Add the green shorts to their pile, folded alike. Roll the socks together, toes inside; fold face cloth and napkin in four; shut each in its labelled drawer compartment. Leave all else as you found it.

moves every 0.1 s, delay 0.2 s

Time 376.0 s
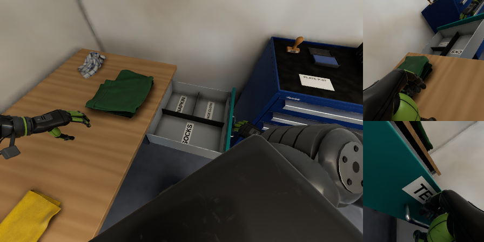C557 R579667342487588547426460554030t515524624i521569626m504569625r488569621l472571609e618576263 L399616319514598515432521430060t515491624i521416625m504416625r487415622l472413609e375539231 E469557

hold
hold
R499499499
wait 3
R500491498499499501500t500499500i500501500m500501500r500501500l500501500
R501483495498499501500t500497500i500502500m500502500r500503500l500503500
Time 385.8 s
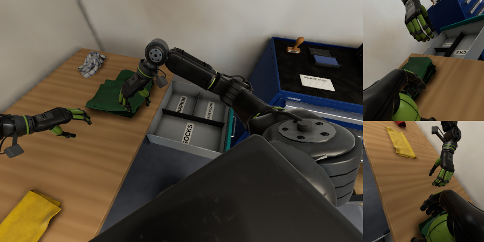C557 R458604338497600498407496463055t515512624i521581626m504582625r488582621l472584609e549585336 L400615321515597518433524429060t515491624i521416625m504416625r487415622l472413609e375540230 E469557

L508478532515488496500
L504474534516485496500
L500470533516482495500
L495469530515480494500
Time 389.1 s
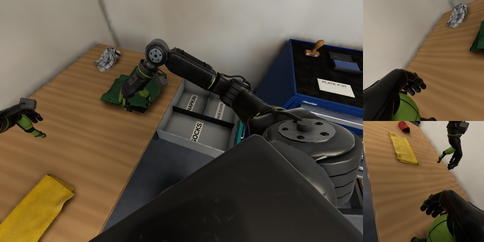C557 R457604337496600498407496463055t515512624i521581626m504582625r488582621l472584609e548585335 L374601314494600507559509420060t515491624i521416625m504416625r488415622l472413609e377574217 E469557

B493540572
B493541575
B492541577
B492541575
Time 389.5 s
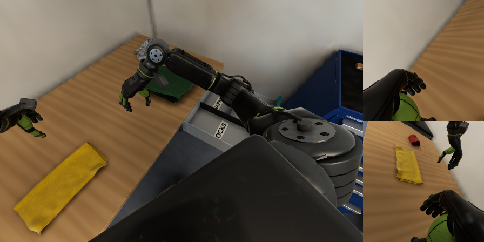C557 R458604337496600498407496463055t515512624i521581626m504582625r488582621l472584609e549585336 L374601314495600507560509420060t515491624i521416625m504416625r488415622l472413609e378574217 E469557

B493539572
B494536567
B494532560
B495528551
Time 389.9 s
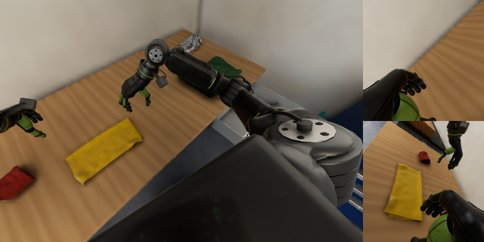C557 R458604337497600498407496463055t515512624i521581626m504582625r488582621l472584609e550585336 L374601314495600507559509420060t515491624i521416625m504416625r488415622l472413609e379574217 E469557

B497523541
B498517531
B498510520
hold
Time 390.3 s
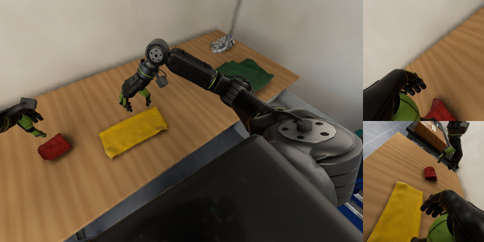C557 R458604338497600499407497463055t515512624i521581626m504582625r488582621l472584609e550585337 L374601315495600507559509420060t515491624i521416625m504416625r488415622l472413609e379574218 E469557

hold
hold
hold
hold
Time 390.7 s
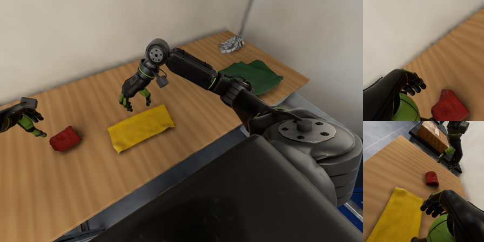C557 R458604338497600498407496463055t515512624i521581626m504582625r488582621l472584609e550585337 L374601315495600507559509420060t515491624i521416625m504416625r488415622l472413609e379574218 E469557

hold
hold
hold
hold
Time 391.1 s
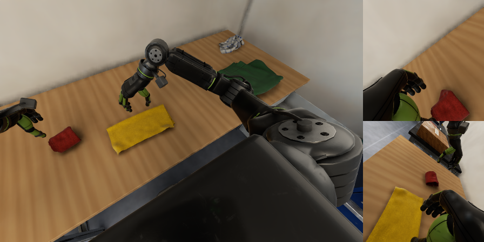C557 R458604338497600498407496463055t515512624i521581626m504582625r488582621l472584609e549585336 L374601315495600507559509420060t515491624i521416625m504416625r488415622l472413609e378574217 E469557

E508499
E531495
E564491
E594486
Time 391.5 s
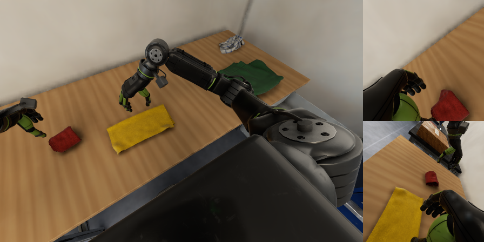C557 R459604338497600498407496464055t515512624i521581626m504582625r488582621l472584609e550585336 L374601315495600507559509420060t515491624i521416625m504416625r488415622l472413609e378574218 E469557

E612484
E613484
E595487
E562491
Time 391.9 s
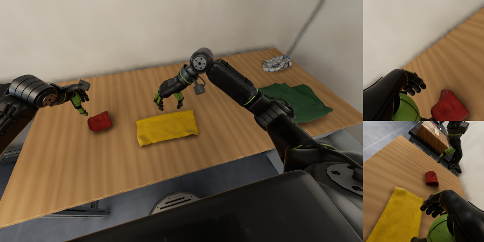C554 R496605345496600500400496498055t515512624i521581626m504582625r488582621l472584609e581585312 L409602352497600508528509404060t515491624i521416625m504416625r488415622l472413609e380575260 E489554

hold
hold
hold
hold
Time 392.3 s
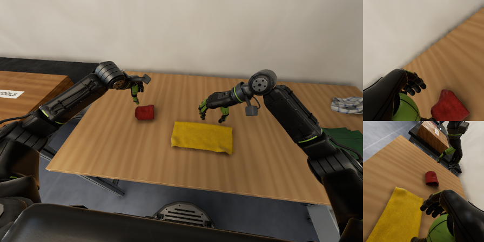C551 R533606340496600501405496530055t515512624i521581626m504582625r488582621l472584609e602586281 L453603375500600509496509400060t515491624i521416625m504416625r488415622l472413609e395575297 E508552

hold
hold
R499501499i500501500m500501500r500501500l501501500 L500501499t500501500i500498500m500498500r500498500l500499500
R498504499500499500500t500498500i500502500m500502500r500502500l501502500 L500504500t500504500i500495500m500496500r500496500l501499500
R497508499500498500500 L499507501499499500500i500496500r500496500
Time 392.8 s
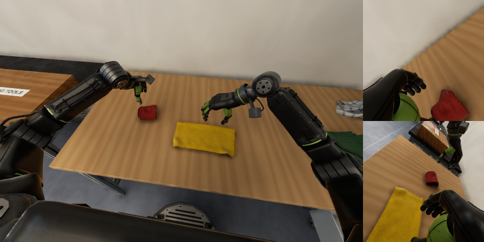C551 R534606339496600501405496532055t515512624i521581626m504582625r488582621l472584609e603586280 L455603376500600509494509401060t515491624i521416625m504416625r488415622l472413609e396575298 E509552

R496510499500498500500t500498500i500502500m500502500r500502500l500502500 L499509501499498500500t500505500i500495500m500495500r500495500l500495499
R496511499500498500500 L500510501499499500500t500504500r500496500
R496510499500497500500t500498500i500502500m500502500r500502500l500502500 L500510501499499500500t500505500i500495500m500495500r500495500l500494498
R496510499501497500500l500501500 L499510501t500504500m500496500r500496500
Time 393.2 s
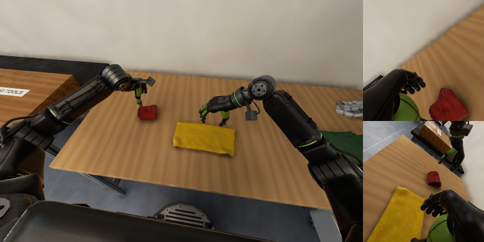C551 R532610339496600500404496529059t515510624i521583626m504584625r488584621l473587609e602588280 L454607376500600507496507400070t515495624i521410625m504411625r487410622l473409609e396577298 E509552

R496510499501498500500t500497500i500503500m500502500r500502500l500501500 L499509501499499500500t500505500i500495500m500495500r500495500l500496498
R497510498500498499500l500501500 L499509500499498500500t500504500m500496500l500497499
R497510498500498499500t500498500i500502500m500502500r500502500l500502500 L499509500499498500500t501505500i500495500m500495500r500495500l499496498
R497509499500498500500r500502500 L500509501499499500500t501504500m500496500l499495498
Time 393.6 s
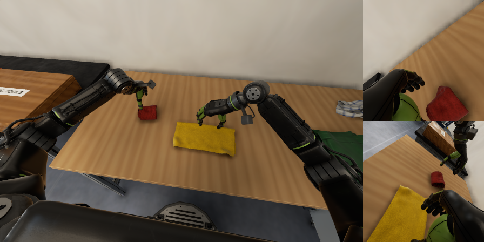C551 R531614339496600501403496526062t515508624i521585626m504585625r488586621l472588609e600590279 L454611377500600506497506400079t514500624i521406625m504406625r487405622l473405607e397578298 E509552

R497509499500498500500t500498500i499502500m500503500r500502500l500501500 L500509501499499500500t500505500i500496500m500495500r500495500l499494497
R498509499500497500500r500502500 L500509500i500497500m500496500r500496500
R498509499500497500500t500497500i500502500r500502500l500501499 L500509500499499500500t500504499i500497500m500495500r500495500l500495497
R498509499500498500500 L500508500499498500500t500503499i500496499m500496500r500496500
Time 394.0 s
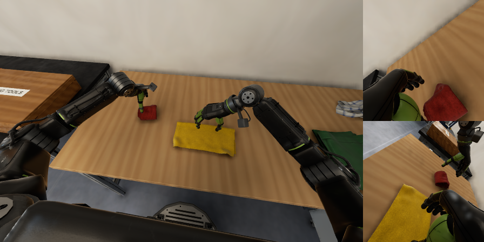C551 R529619339497600501402497522067t515506624i521588626m504588625r487588621l472591609e599591279 L453617378500600504500504400093t515507624i521400625m504400625r487399622l472401605e398580298 E509552

R499509499500498500500i500502500m500501500r500502500l500502499 L500509500t500504499i500496499m500496500r500496500l500495497
R500512499r500501500l501500500 L500513499499499500500
R500515499500499500500l501499501 L501517499l499496498
R500519499 L501521499
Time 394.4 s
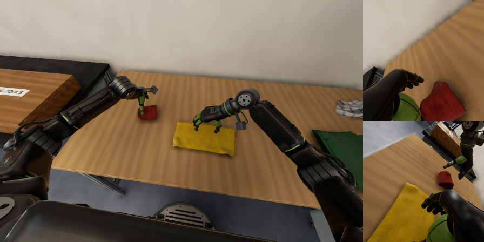C551 R528624339497600500402497518071t515504624i521590626m504589625r487591621l472592608e597593279 L453621378500600502502502400096t515512623i522396625m504394625r487393622l473399604e399582298 E509552

R499521499l500501500 L501524500
R500521499 L500523499
R500517499 L500520499
R500512499 L500515499
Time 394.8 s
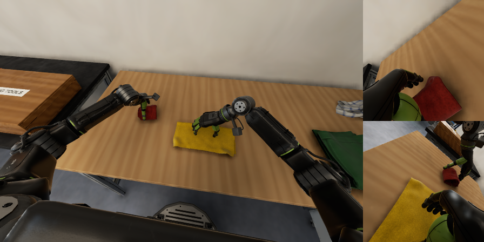C551 R528632339497600500402497518072t515504624i521590626m504590625r487591621l473591609e596596278 L453630378500600501502501400096t515512623i522394624m504394625r487393622l472396602e400585297 E509552

R500507499 L501509499
R501503499 L501504499
R501501499
hold
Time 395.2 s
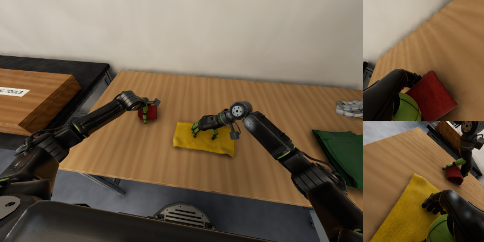C551 R528638339497600500402497518072t515504624i521590626m504590625r487591621l473592608e595598276 L453638379500600502502502400096t515512623i522394624m504394625r487393622l472396602e402588295 E509552

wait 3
Rt501499500
hold
R501500499
R501501499
hold
hold
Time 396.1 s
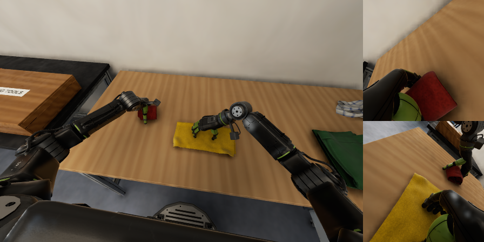C551 R528638340497600500402497518072t515503624i521591626m504590625r487591621l473592608e595598276 L453638379500600502502502400096t515512623i522394624m504394625r487393622l472396602e402588295 E509552

R500501499
Rm501501500
R501501499
hold
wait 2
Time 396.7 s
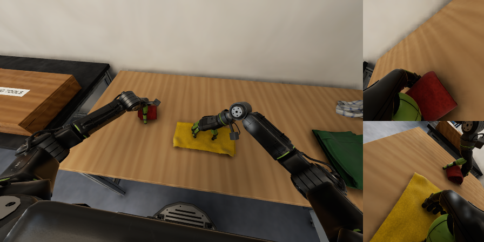C551 R528639340497600500402497518072t515503624i521590625m504590625r487591621l473592608e595598276 L453638379500600502502502400096t515512623i522394624m504394625r487393622l472396602e402588295 E509552

Ri500499499
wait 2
R501502498
hold
R501502499i501500501
Rm499500501
hold
Rt499502500i500499500m499499500r500499500l500499500 Lt500499500i499501500m500501500r500502500l500501500
Rt500506501i499498500m500499500r500494500l500495501 Lt500496501i499502501r500506500l500504502
Rt500514500i499494500m500497499 Lt500487503i500507502m500506500r500508500l500505503
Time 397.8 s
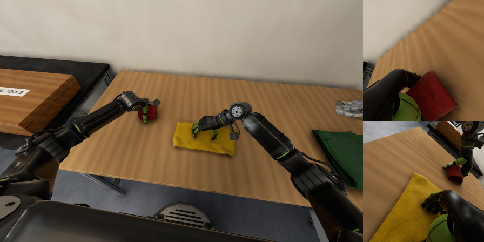C551 R528639340498600500402498518072t515503624i522590626m504590626r487591621l473592608e595598277 L453638379500600502502502400096t515512623i522394624m504394625r487393622l472396602e402588296 E509552

Rt501521499i500490500m500494499 Lt500499500i500499500m500501500r500499500l500499500
Rr500498500l500498500 Lt500503499l500498499
Ri500492500m500494500r500495500l500495500 Lr500496500
R500502498t500506499i500493499m500493500r500491500l500492500
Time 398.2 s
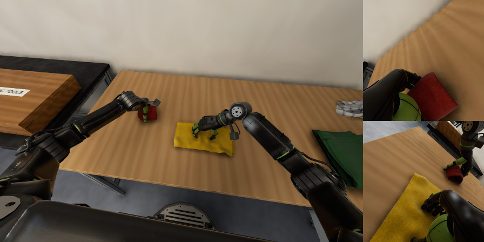C551 R528639340498600500402498518060t515512625i521585626m504587625r487585621l473587609e594598277 L453638379500600502502502400091t515504625i521399626m504398625r487399622l472399604e402588296 E509552

Rt500502500r500491500l500492500 Lt500501500
Rt499500500m500495500r500493500l500493500
Rt500499500i500498500r500496500
Rt500498501r500497500l500497500
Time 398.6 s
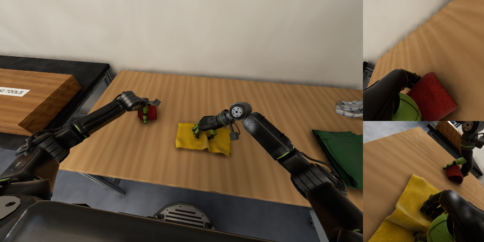C551 R528639340497600500402497518041t515522624i521577625m504579624r487576622l473578609e595598276 L453638379500600502502502400096t515511623i521396625m504396625r487395622l472397603e402588296 E509552

Rm500499501
Rm500499501r500498500l500498500
Rm500498500r500498500
Rm500498500r500498500l500498500
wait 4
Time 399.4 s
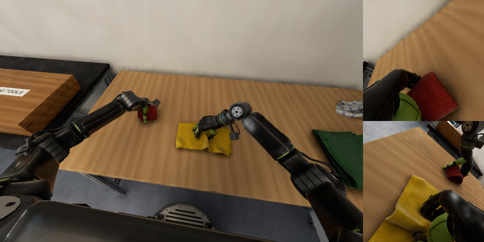C551 R528639340497600500402497518040t515521624i521576625m504576625r488570621l473572609e595598276 L453638379500600502502502400096t515511623i521396625m504396625r487395622l472397603e402588296 E509552

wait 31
Lt500498501i500502501m500502500r500502500l500501501
Rt500497500i500501500m500501500r500501500l500501500
Rt500492500i500505501m500505500r500508501l500508501 L501499500
Rt500487500i500509500m500509500r500513500l500512501 Le500497503
Rt500487500i500510500m500509500r500515500l500512500
Rt500487500i500508500m500508500l501507499 L500499499
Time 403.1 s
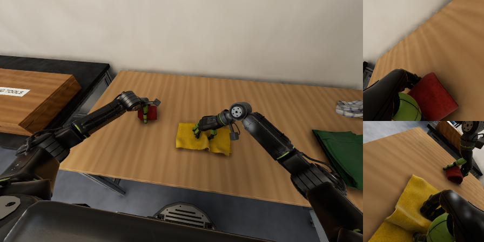C551 R528639340497600500402497518042t515520624i521577625m504577625r488572622l472575610e595598276 L453638379500600502502502400096t515509624i521398626m504397625r487397622l472399604e402588296 E509552

Rt500490500i500506500m500506500l500505499
Rt500491500i500504500 Li500498499
Rt500496500i500501500m500500501r500498500l500501500 Lt500499500m500501500l500501500
Rt500502500m500501500r500495500l500495500 Lt500495501i500499500m500502500r500505500l500503501
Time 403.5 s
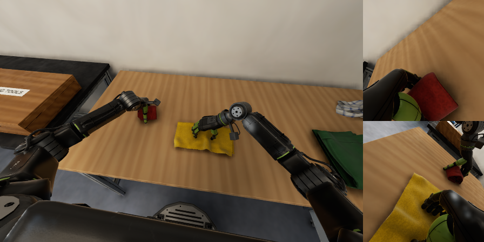C551 R528639340497600500402497518064t515508624i521587625m504587625r487587622l473587609e595598276 L453638379500600502502502400096t515509624i521399626m504397625r487397622l472399604e402587296 E509552

Rt501513500i500494500m500497500 Lt500484503i500505501m500505500
Rt501523498i500489500m500495499 L501500500t501474503i500511503m500508501r500505500
Rt502530496i500485499m500492499 Lt500499500i500499500m500501500
Rt501521497m500493500r500496500l500497500 L501499499t500500499i500499500m500501500r500502500l499498499
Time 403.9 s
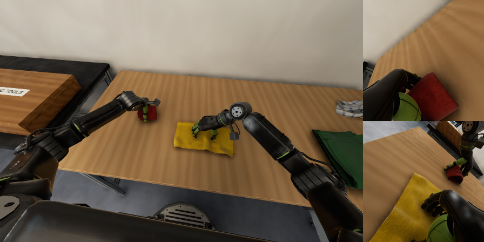C551 R528639340498600500402498518065t515507624i521587625m504588625r487583622l473584609e595598276 L453638379500600502502502400088t515503625i521400626m504400625r487401622l473405607e401587296 E509552

Rt500508499m500493500r500493500l500493500 Lt500502499i500499500m500501500r500502500
Rt500499501i500496500m500494500r500491500l500491500 Lt500500499i500501500m500501500
Rt500496501m500496500 Lt500499500i500501500m500501500l500498499
Rt499492502i500501501m500500501r500499500l500500501 Lt500499500i500501500m500501500r500502500
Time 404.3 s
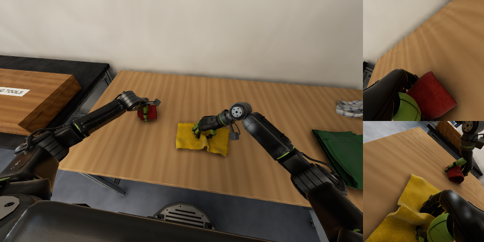C551 R528639340497600500402497518029t516533622i521574625m504578624r488577622l472579609e595598276 L453638379500600502502502400075t515493626i521403627m504404626r487404622l473407608e402587296 E509552

Rt499485503i500506501m500504501r500506500l500506500 Lt500501500i500499499
Rt499481502i500509500m500506500r500509500l501508500 Lt500503500i500496499l499498499
Rt500482501i500509500m500506500r500508500l500508499 Lt500505499m500499500
Rt500485500i500507500m500505500 L500500500t500505499i500495498
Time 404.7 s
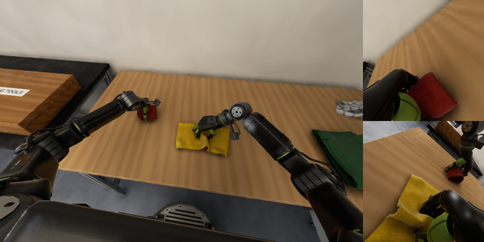C551 R528639340497600500402497518037t515525624i521576625m504578625r488577622l472579610e595598276 L453638379500600502502502400073t515494626i520407628m504405626r487406622l473408608e402587296 E509552

Rt500488500m500503501
Rt500491500i500503500
Rt500496500i500501500r500499500l500498500 Lt500502500i501495499
Rt500507500i500498500m500499500r500495500l500495500 Lt500496501i501498499m500501500
